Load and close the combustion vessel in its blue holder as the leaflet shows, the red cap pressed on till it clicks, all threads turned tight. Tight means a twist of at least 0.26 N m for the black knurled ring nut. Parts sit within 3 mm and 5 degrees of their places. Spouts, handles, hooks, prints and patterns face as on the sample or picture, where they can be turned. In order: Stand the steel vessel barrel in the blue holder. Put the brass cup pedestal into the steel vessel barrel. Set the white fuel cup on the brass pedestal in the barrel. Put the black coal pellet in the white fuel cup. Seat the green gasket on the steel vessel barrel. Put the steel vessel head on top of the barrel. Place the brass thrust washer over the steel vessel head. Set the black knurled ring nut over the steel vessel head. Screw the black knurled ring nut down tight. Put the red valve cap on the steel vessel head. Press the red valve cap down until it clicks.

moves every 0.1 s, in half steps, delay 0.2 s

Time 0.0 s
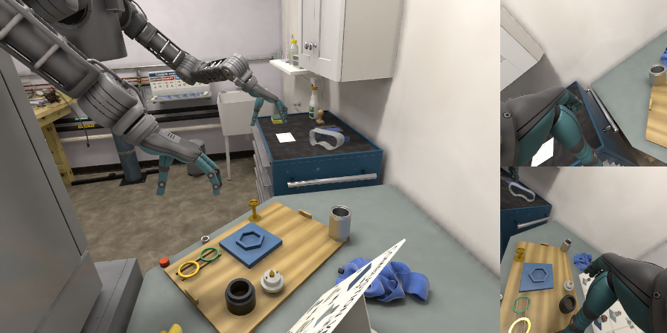C525 R461568378500600500600500507096t515488623i521606624m504606625r487607622e388447353 L512571500500600500400500492096t515512623i521394624m504394625r487393622e432529571

hold
B505500500
B517500500
B533500500
B548500500
B557500500
B558500500
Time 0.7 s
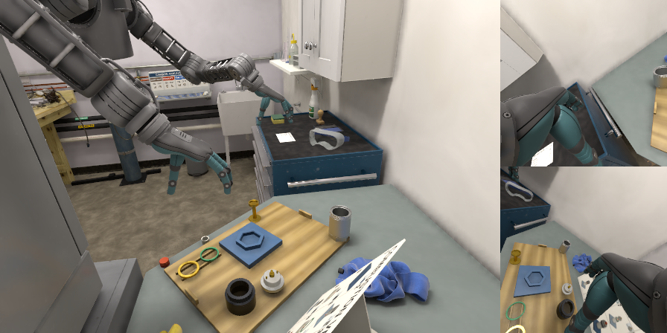C525 R469568378500600500600500507096t515488623i521606624m504606625r487607622e394447353 L520572500500600500400500492096t515512623i521394624m504394625r487393622e438529571

B552500500
B541500500
B524500500
hold
hold
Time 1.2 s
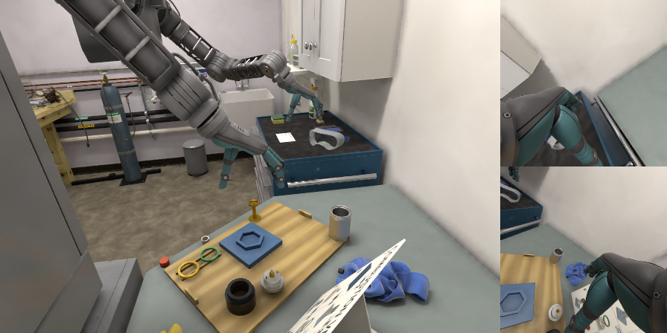C525 R495568380500600500600500507096t515488623i521606624m504606625r487607622e420447355 L546571502500600500400500492096t515512623i521394624m504394625r487393622e465529573

hold
hold
hold
hold
hold
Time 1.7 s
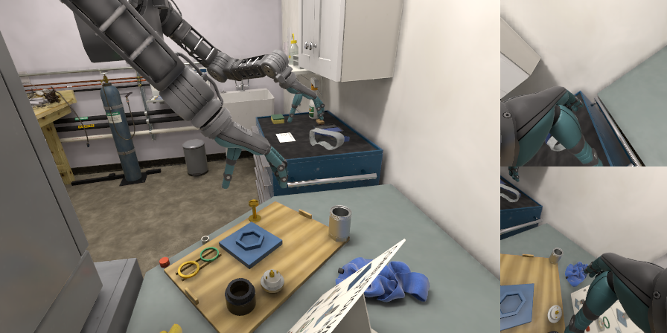C525 R495568380500600500600500507096t515488623i521606624m504606625r487607622e422447355 L546571502500600500400500492096t515512623i521394624m504394625r487393622e466529573

Li501500500r500507501
Li502500500m501500500r500533498
Lm502500500r502562474
Li502500500r502556453
Lr504532449
Lr502508471
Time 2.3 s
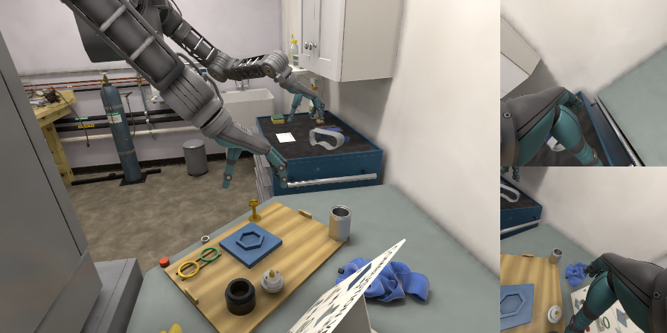C525 R495568380500600500600500507096t515488623i521606624m504606625r487607622e422447355 L546571502500600500400500492096t515512623i523395624m505394625r487442610e467529573

hold
Lr500500495
R505502507 Lt500490501i500513501m500511500
R515504520501496496500 L499502504501502502500t500488501m500512500
R530506543502494493500 L499506509501502504500t500492501i500506500m500512500
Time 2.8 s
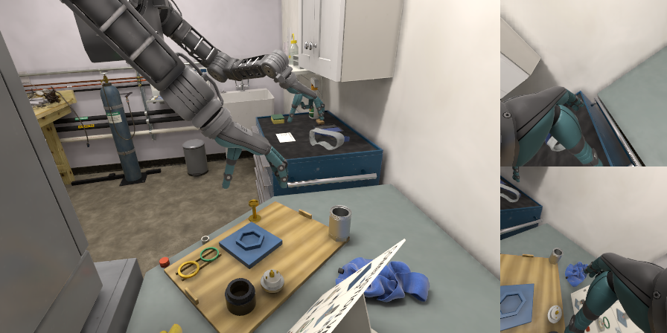C525 R495568380500600500600500507096t515488623i521606624m504606625r487607622e422447355 L546571502500600500400500492096t515512623i524395624m506394625r490460568e467529573

R546508567501492489500 L498508513503502503500t500495500i500503500m500505500
R557508586501490485500 L497510516504504505500t500491501i500505500m500504500r500500499
R561504597502490482500 L496512520505506507500t500497500i500502500m500501500r500501500
R560498600502490482500 L495516523503508509500t500490501i500504501m500505500r500500499
R559492602503492484500 L496516525505508509500t500502500i500498500m500499500r500500501
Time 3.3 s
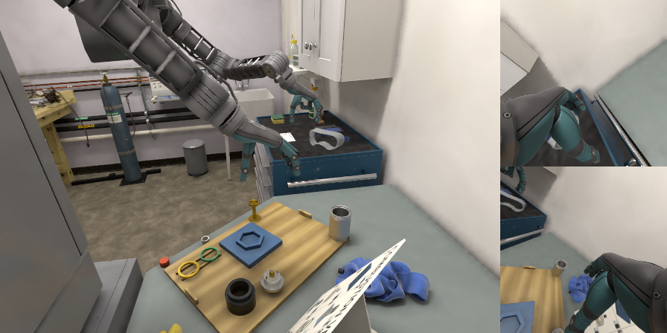C525 R505570395508600501599492514096t515488623i521606624m504606625r487607622e427457353 L545573505497600503400497494074t515497625i524409625m506408625r490459566e466528575

R555486604503492484500 L493518530506508511500
R553480604503494484500 L493518534506510511500t500505499
R550474603503496484500 L493518534504510511500
R546468603505498484500 L491518535504510511500
R543462601506500485500 L491518535504510511500
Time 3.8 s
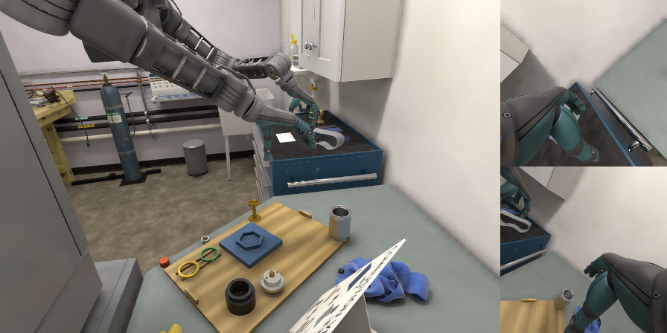C525 R520567421522598504596478520096t515488623i521606624m504606625r487607622e434477353 L544578512488599507401488502075t515498625i524408626m506408625r490460566e466528579

R539456601506500487500 L491518535504512511500
R538448599507502489500 L491518535504512511500
R533440596506504492500 L491516535504512511500
R526434595506506494500 L491516535502510512500
R521426592509506495500e560550551 L492514532502510512500
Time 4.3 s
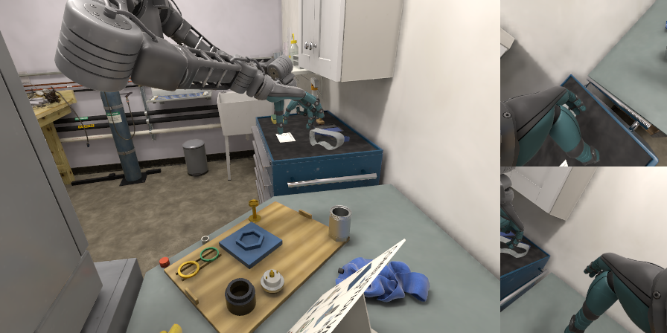C525 R530556447533594509592466518096t515488623i521606624m504606625r487607622e444498360 L541582521480597512403478511076t515499624i524408625m506407625r490460567e464527584

R514420584511506501500 L491512530501510510500
R508412578512506504500 L493510528501510508500
R498410573515506512500 L492510526500508506500
R484408565517502519500 L493508522500508506500
R471414552517498526500 L493506517500506506500
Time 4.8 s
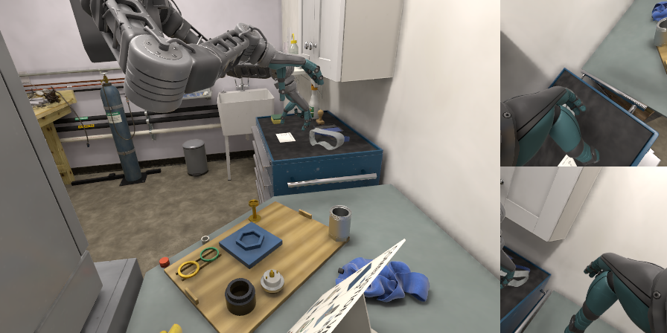C525 R534536469533593515593465510096t515488623i521606624m504606625r487607622e459510373 L538585529472595516407470519076t515499624i524408625m506407625r490460567e463525588

R464430538517494526500 L496504514499506504500
R467452526514492523500e524484509 L496504512501504504500
R474472515512492517500e511486501 L497504510
R486484507508496510500 L498502505501502502500
R492494503504498505500
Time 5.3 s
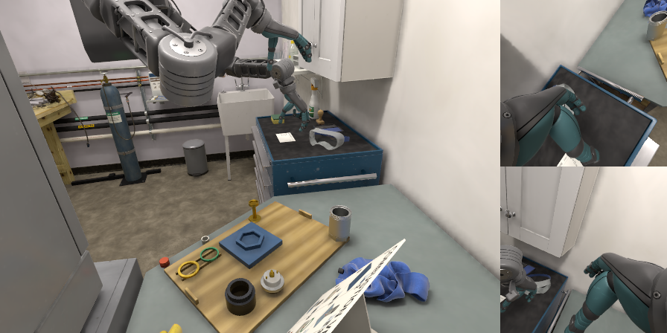C525 R526519480514595528598483509096t515488623i521606624m504606625r487607622e470510382 L537586534469594517409466523076t515499624i524408625m506407625r490460567e462525591

L501500502
hold
hold
hold
Re493526515
Re486554532
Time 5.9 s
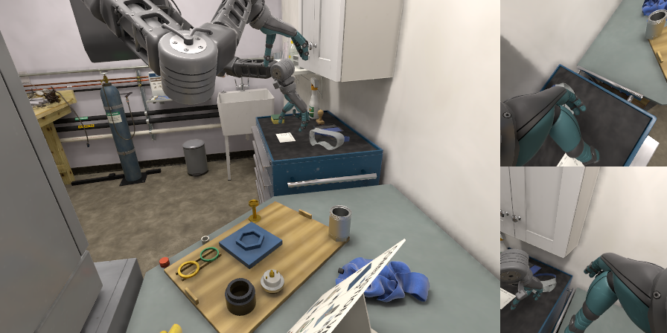C525 R525517481510595531599486510096t515488623i521606624m504606625r487607622e470509382 L537587534469593518409465524076t515499624i524408625m506407625r490460567e462525591

Re478572546 Le503494503
Re476572553
Re474572560
Re472570567
Re470566572
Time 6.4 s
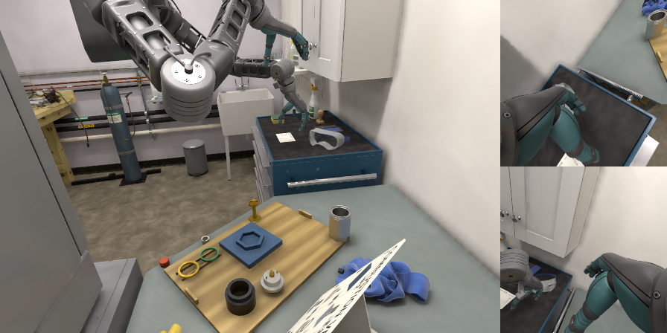C525 R525517481510594531599486510096t515488623i521606624m504606625r487607622e467521389 L537586534469593518409465524076t515499624i524408625m506407625r490460567e463524592

R502500499e467560577
Re467556581
Re466550586
Re467544590
Re466536592
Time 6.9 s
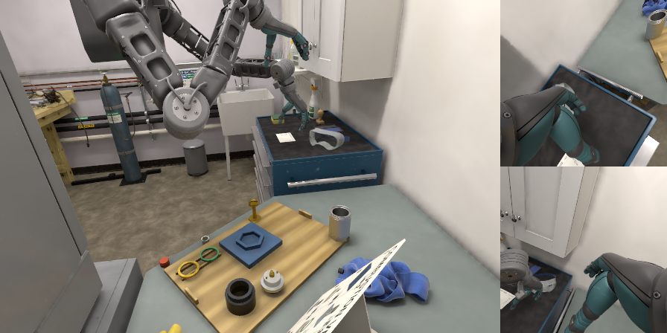C525 R525517480510594531599486510096t515488623i521606624m504606625r487607622e459537408 L537587534469593518409465524076t515499624i524408625m506407625r490460567e463524592

R500502500e469528587
Re479514556
hold
hold
hold
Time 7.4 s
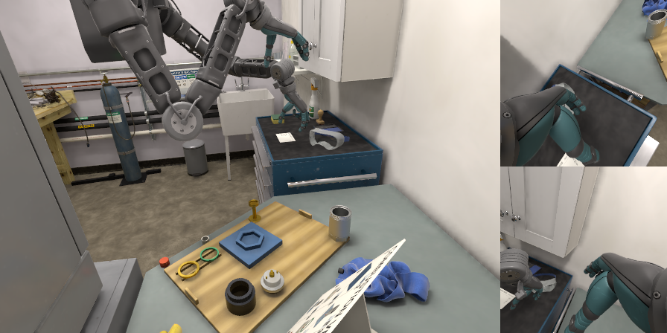C525 R525518481510594531599486510096t515488623i521606624m504606625r487607622e451546428 L537587534469593518409465524076t515499624i524408625m506407625r490460567e463524592

hold
B500500497
B500500491
B500500482
B501500473
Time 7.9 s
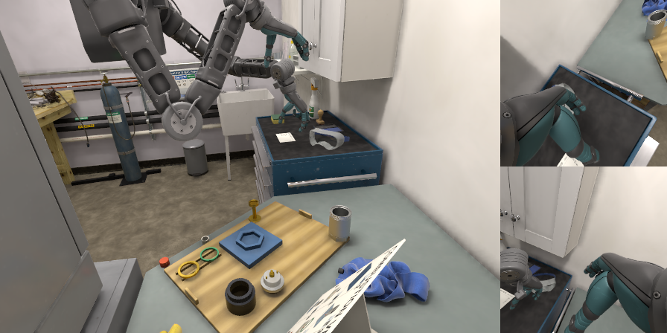C525 R525517480510595531599486510096t515488623i521606624m504606625r487607622e451546428 L537587534469593518409465524076t515499624i524408625m506407625r490460567e463524592

B502500464
B502500456
B502500448
B502500441
B503501434
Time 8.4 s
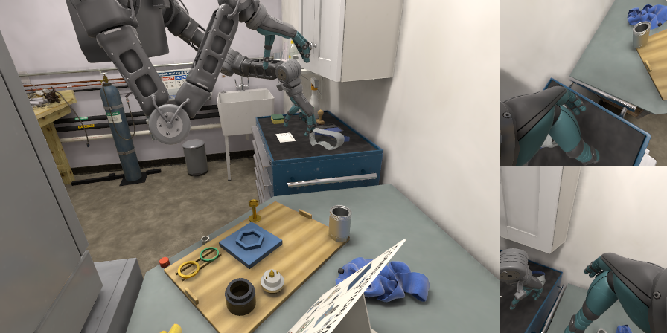C525 R523517466514595530599486498096t515488623i521606624m504606625r487607622e444546424 L541587518471593521413465534076t515499624i524408625m506407625r490460567e473524586

B503501428
B503501423
B503500419
B503501416
B503501413
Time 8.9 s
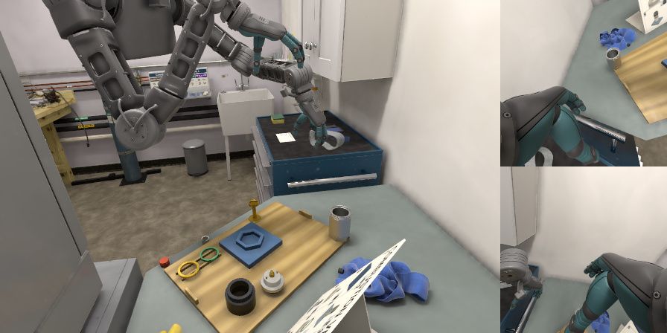C525 R514517439521595525596486474096t515488623i521606624m504606625r487607622e428546418 L544587485477593528424465555076t515499624i524408625m506407625r490460567e493524568

B503502411
B503502410
B503502411
B503501412
B502501414
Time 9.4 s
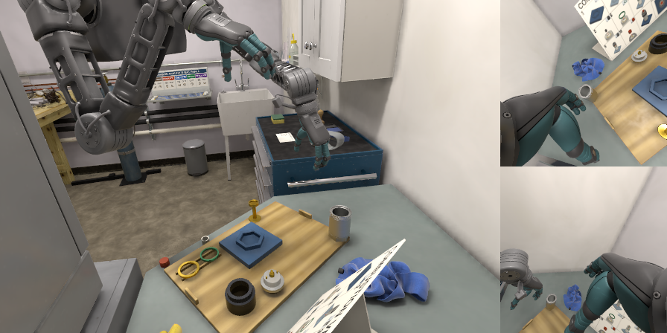C525 R494517410527594518583486446096t515488623i521606624m504606625r487607622e406546416 L537587445487593533444465575076t515499624i524408625m506407625r490460567e513524539

B501502417
B501502421
B501501426
B501501431
B501501438
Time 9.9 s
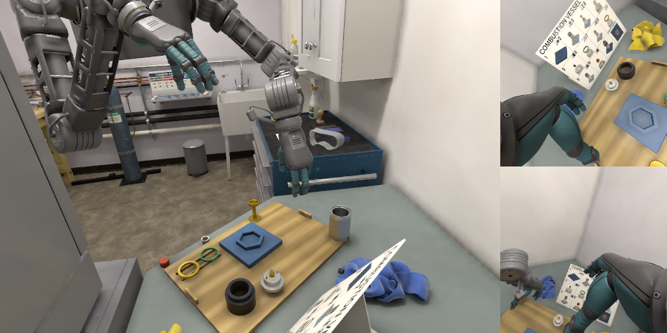C525 R470517392531594510566486426096t515488623i521606624m504606625r487607622e384546421 L520587414496593536466465587076t515499624i524408625m506407625r490460567e523524507

B501501444
B500501452
B500501460
B500500469
B500500477
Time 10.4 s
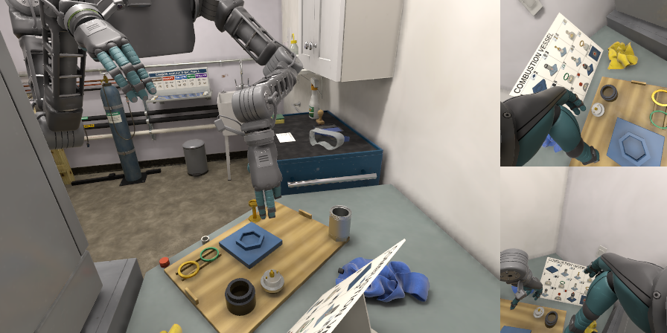C525 R446517381533594503548486413096t515488623i521606624m504606625r487607622e369546428 L499587391504593536486465593076t515499624i524408625m506407625r490460567e524524484

B500500486
hold
hold
hold
hold
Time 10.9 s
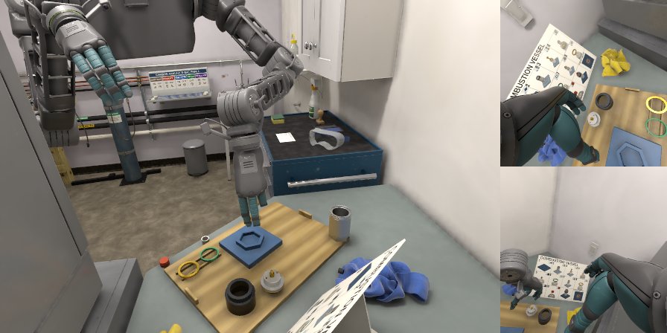C525 R439517379533595501543486411096t515488623i521606624m504606625r487607622e365546432 L493587386506593535492465593076t515499624i524408625m506407625r490460567e523524475

hold
L511504509503504501500
L525508519508510504500
L545512533513518506500
L559512543514524510500
L571512552513530514500
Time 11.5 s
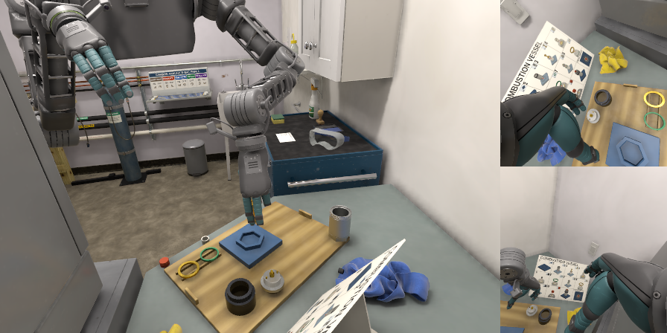C525 R439517379533595501543486411096t515488623i521606624m504606625r487607622e365546432 L497588389506592538496462592076t515499624i524408625m506407625r490460567e524524477

L576508554512532517500
L576504554510532518500
L575500552507532519500
L575496550500532519500
L574488549496532518500
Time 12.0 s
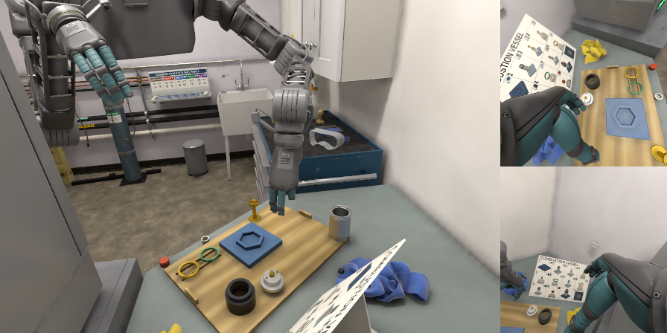C525 R439517379533595501543486411096t515488623i521606624m504606625r487607622e365546432 L514589402506589546525454585076t515499624i524408625m506407625r490460567e533520486

L573484547491532518500
L572480543488532519500
L573476538483530519500
L571472535480530515500
L569468533477528512500
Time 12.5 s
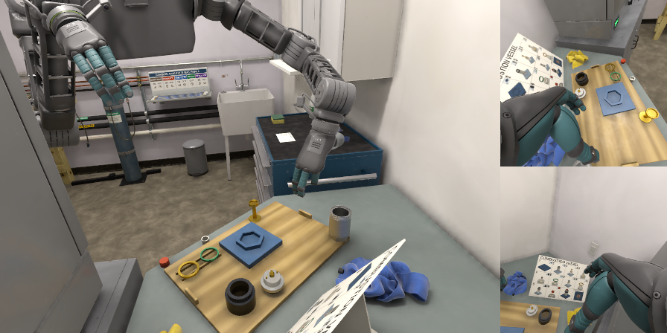C525 R439517379533595501543486411096t515488623i521606624m504606625r487607622e365546432 L532586414503592538555467577076t515499624i524408625m506407625r490460567e540515498

L567466530474526511500
L566462526473524507500e519472538
L563460523472522505500
L555460519473520503500
L546466516476516504500
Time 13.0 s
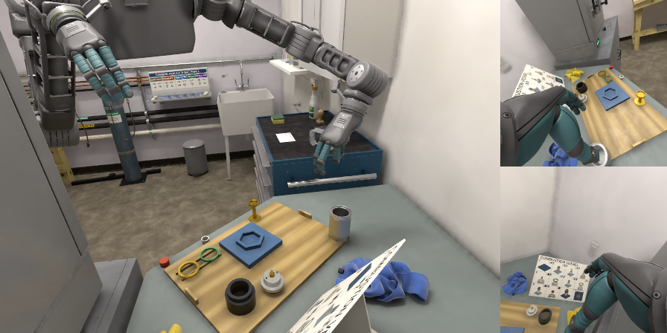C525 R439517379533595501543486411096t515488623i521606624m504606625r487607622e365546432 L549577421501599517574488567076t515499624i524408625m506407625r490460567e545509508

L533474510482512502500
L522482507487508500500
L511490502
hold
hold
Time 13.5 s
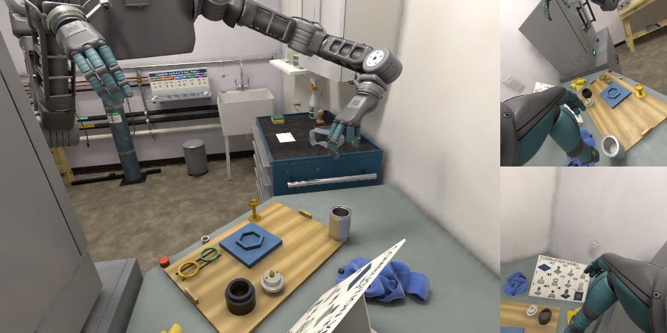C525 R439517379533595501543486411096t515488623i521606624m504606625r487607622e365546431 L558570423500600501581500559076t515499624i524408625m506407625r490460567e547505514

hold
hold
R500504500 L500504500
R500516500e500516500 L500518500e500514500
R500534500e500534500 L500534500e500532500
R500550500e499548503 L498550501e500548500
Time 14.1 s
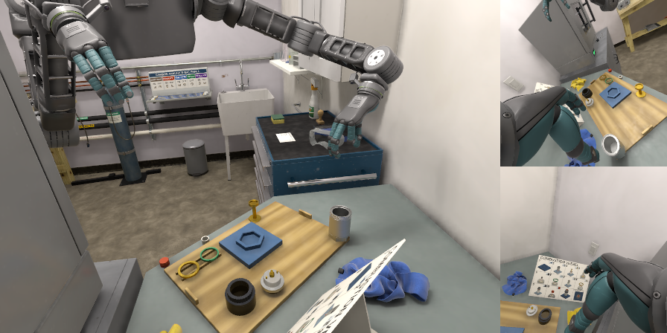C525 R439518379533595501543486411096t515488623i521606624m504606625r487607622e365546432 L559570423500600500581500559076t515499624i524408625m506407625r490460567e547505514

R500556500e494550506 L500556500e497552499
R500554500e494548506 L500556500e497550499
R500548500e499544503 L500546500e500544500
R500542500e502544499 L500540500e501542502
R500536500e504542494 L500536500e501542502
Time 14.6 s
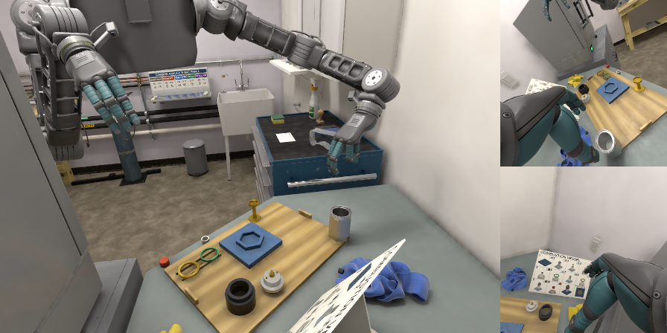C525 R439530379533595501543486411096t515488623i521606624m504606625r487607622e364556433 L559583423500600500581500559076t515499624i524408625m506407625r490460567e547516514

R500524500e507534491 L500526500e503534503
hold
hold
hold
hold
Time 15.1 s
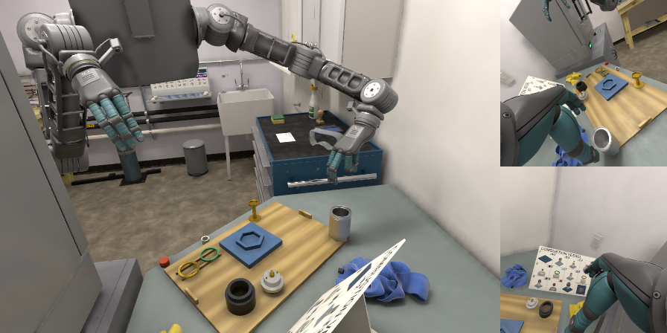C525 R439537379533595501543486411096t515488623i521606624m504606625r487607622e365565432 L559589423500600500581500559076t515499624i524408625m506407625r490460567e547524514

hold
L498506494
L494518489500502500500
L492544484
L492568484500504500500
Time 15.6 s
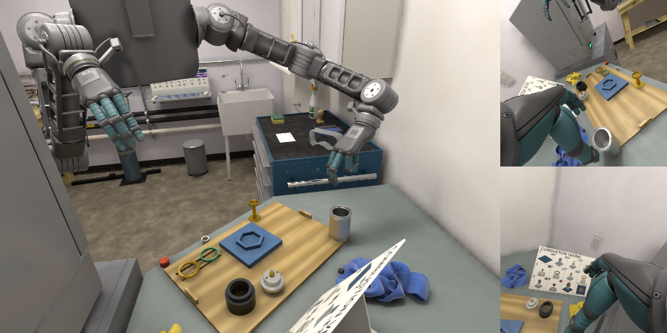C525 R439537379533595501543486411096t515488623i521606624m504606625r487607622e365565432 L559590422500600500581500559076t515499624i524408625m506407625r490460567e547524514

L493580486
L494574487500502500500
L497558492500502500500
L499540498
L500520500
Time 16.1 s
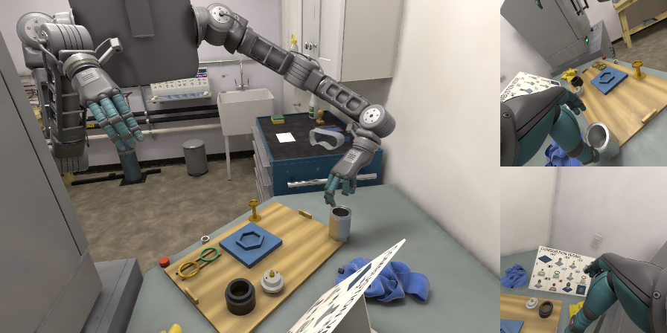C525 R439537379533595501543486411096t515488623i521606624m504606625r487607622e365565432 L557605419500600500582500557076t515499624i524408625m506407625r490460567e543532506

hold
hold
hold
L503514501
L503530501
L502544499
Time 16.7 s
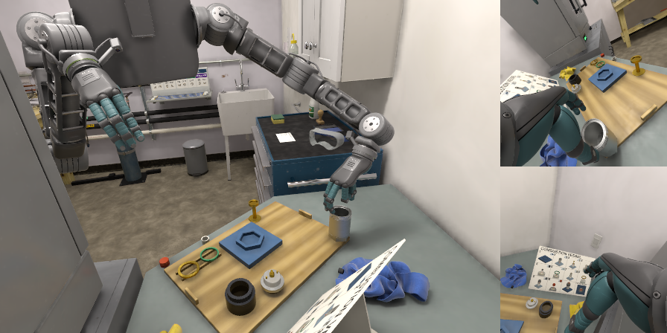C525 R439537379533595501543486411096t515488623i521606624m504606625r487607622e365565432 L557610419500600500583500556076t515499624i524408625m506407625r490460567e541534504

L499548498t500494500i500505500m500505500
L500542500
L500530500t500494500
L502514499t500495500i500505500m501505500
Lt500495500i500505500m501505500
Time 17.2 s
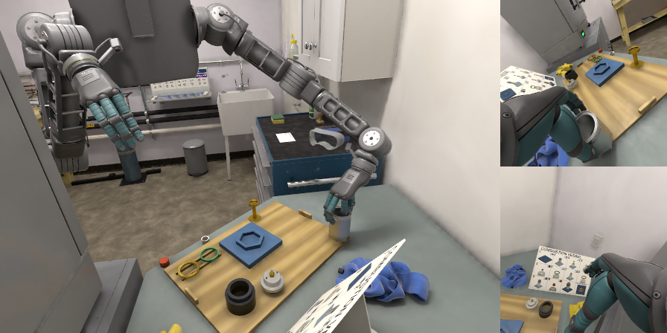C525 R439537379533595501543486411096t515488623i521606624m504606625r487607622e365565432 L557621419500600500583500556067t515494624i524412625m506412625r490460567e538538499

Lt500495500i500505500m500505500
Lt500495500i500505500m500505500
Lt500501500i500505500m500505500
Li500499500m500505500
Lt500492500i500503500r500500499
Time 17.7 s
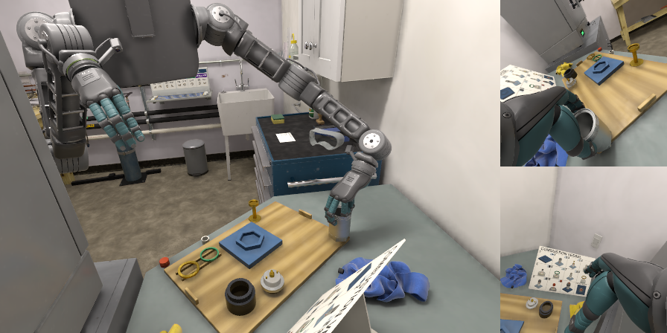C525 R439537379533595501543486411096t515488623i521606624m504606625r487607622e365565432 L557622419500600500583500556057t515489624i524417625m506417625r490460567e537538498

Lt502472496i499511499m500510498r500500497
Lt503456488i498521496m499518494
Lt504453485i498524495m499522493r500500497
Lt504453484i498526494m499524492r500500497
Lr500500497
Lr500500497
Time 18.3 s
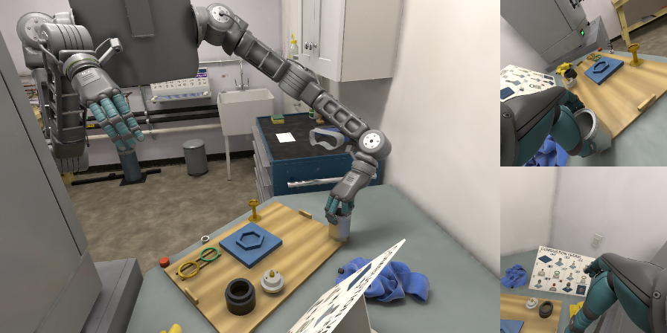C525 R439537379533595501543486411096t515488623i521606624m504606625r487607622e365565432 L557622419500600500583500556052t515487624i524419625m506420625r490460564e537538498

Lr500500497
hold
Lm500524492r500499497
L501498502
L501486502
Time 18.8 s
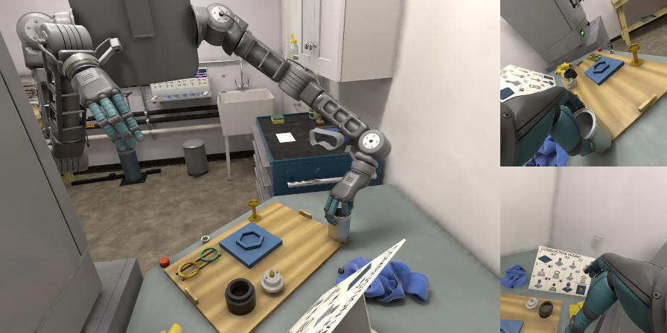C525 R439537379533595501543486411096t515488623i521606624m504606625r487607622e365565432 L557622419500600500583500556052t514486624i524419625m506420625r490459559e537538498

L499474503r500499499
R501500502 L482458498498496501500e519482536
L461448492498494501500
L432442494498492501500
L411450495501490502500t506453483r500499499
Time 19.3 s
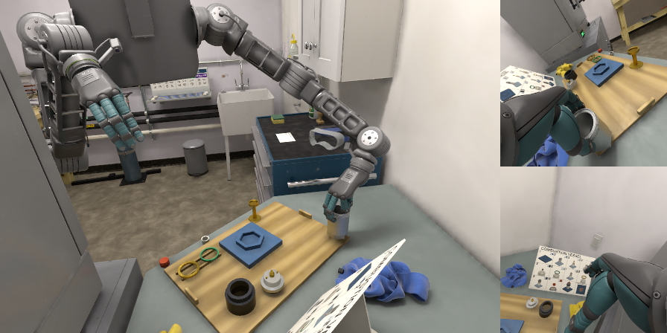C525 R439537379533595501543486411096t515488623i521606624m504606625r487607622e365565432 L556620420500600501583499556052t514487625i525419625m507420625r490458557e539537501

L396458494501490502500
L393466490500490500500
L391470491498490501500
L392474493499490503500
L392480493499490503500
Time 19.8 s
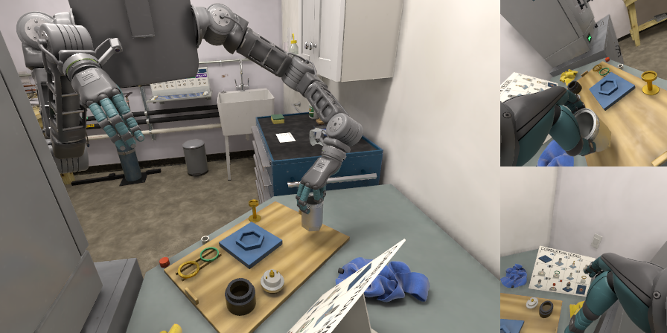C525 R439537379533595501543486411096t515488623i521606624m504606625r487607622e365565432 L534609417501600500577499563052t515487625i525419625m507420625r490457556e542534513

L391484491500488500500
L391488491500488500500
L394494492501490502500
L406504492499492503500t507453483i496526494
L422512495499492503500
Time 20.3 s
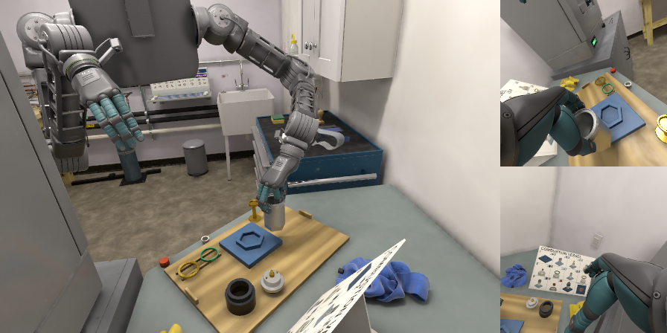C525 R439537379533595501543486411096t515488623i521606624m504606625r487607622e365565432 L507606415501600500571499571052t515486625i525419625m507420625r490457556e540536516

L452516495500494500500
L478518497500496500500
L497512499
Lt502453483
hold
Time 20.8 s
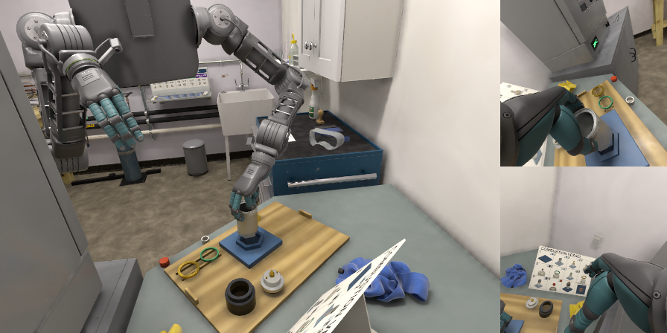C525 R439537379532595501543486411096t515488623i521606624m504606625r487607622e365565432 L490610414500600500567500574052t518487625i523419625m506421625r490457556e535543513

hold
hold
Lt501453483
L501492497
L502492495
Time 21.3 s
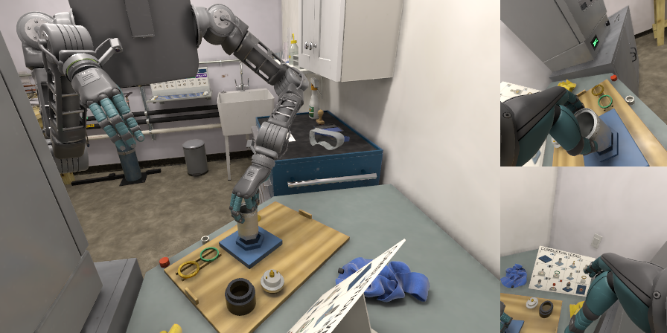C525 R439537379533595501543486411096t515488623i521606624m504606625r487607622e365565432 L490611414500600500566500575052t518487625i523419625m506421625r490457556e535543514

hold
hold
hold
L502500499504500499500
L503508497506500500500
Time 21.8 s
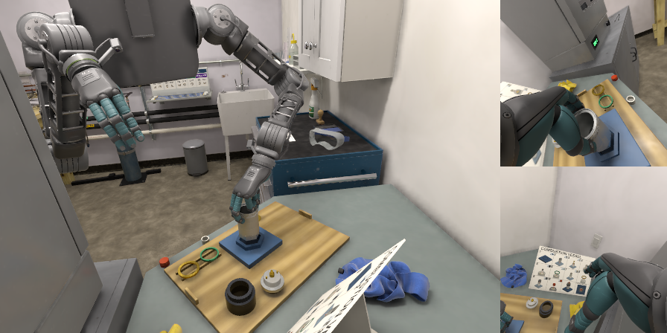C525 R439537379533595501543486411096t515488623i521606624m504606625r487607622e365565432 L490611414500600500566500575052t515487625i523419625m506421625r490457556e535543513

L503514497
L501516497
L500514500500506500500
L499512498500512500500e502498487
L502506499500510500500
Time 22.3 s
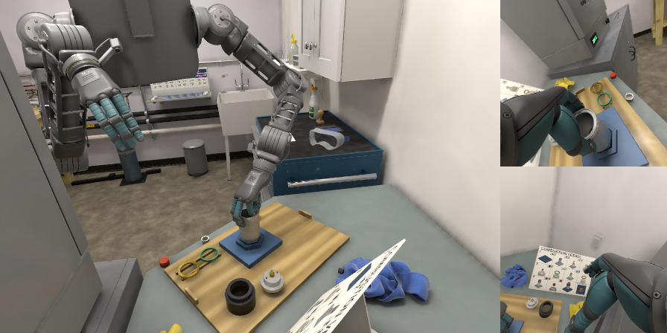C525 R439537379533595501543486411096t515488623i521606624m504606625r487607622e365565432 L491615414500600503566498575052t515487625i523419625m506421625r490457556e534544512

hold
hold
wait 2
L500496500
Lt502453484i499526495m500523493
hold
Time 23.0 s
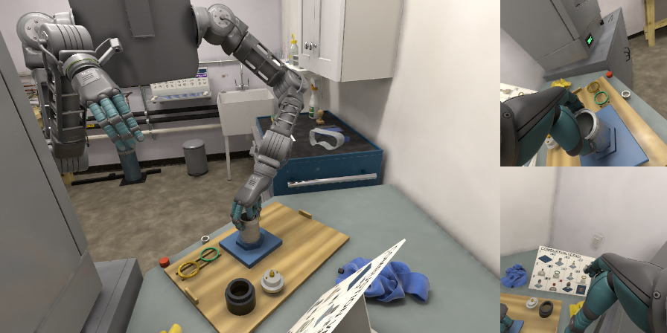C525 R439537379533595501543486411096t515488623i521606624m504606625r487607622e365565432 L490617414500600502570498571052t515487625i523419625m506421625r490457556e534544510

hold
L501500502t500475495i499513498m500512497
Lt500500499i499500500m500501500
L501498502t500502500i499498500m500498500
Lt500504500i499496500m500496500
Lt500511500i500490500m500490500r500501502
L500498500t500511499i500487499m500486499r500502506
L500490500t500506500i500493500m500492500r500502508
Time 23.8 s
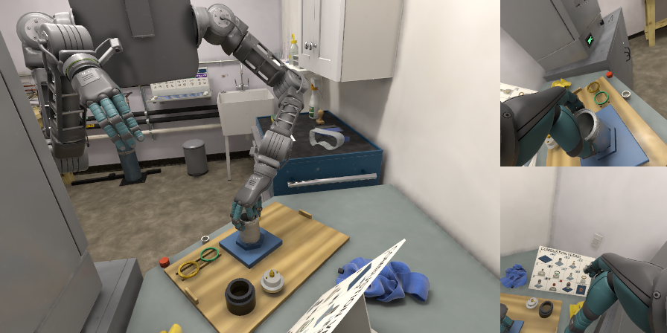C525 R439537379533595501543486411096t515488623i521606624m504606625r487607622e365565432 L490617414500600502570499571058t515490624i523417626m506418626r490457556e534544510

L500478500t499500500i500501500m500499500r500502507
L501466502t500497500m500503500r500501505
L501460502
L500464500
L502474499
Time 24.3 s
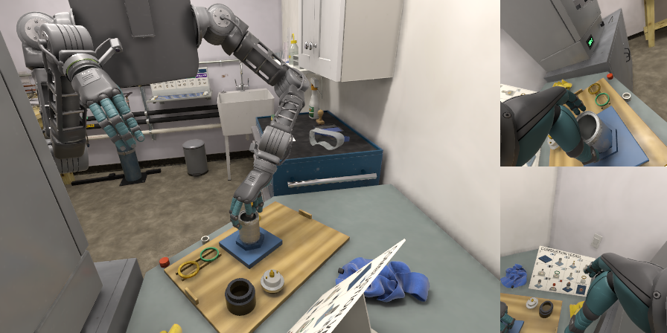C525 R439537379533595501543486411096t515488623i521606624m504606625r487607622e365565432 L490613414500600502570498571074t515498624i523409626m506409625r490460564e535543511

L500486500
hold
hold
hold
Lm500501500
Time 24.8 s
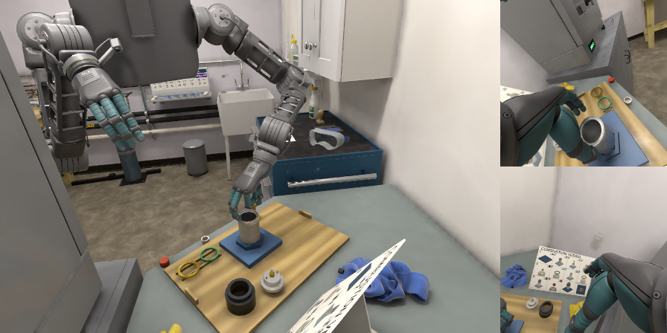C525 R439537379533595501543486411096t515488623i521606624m504606625r487607622e365565432 L491607414500600503570498571072t515496624i523410626m506410625r490460566e536541511

Lt500504501i498496501m499512498
Lt500509501i495490500m499532483
Lt500513499i493487498m500544461
Lt500512498i494489497m501533455
Li496494498m501515467
hold
Lm500501495
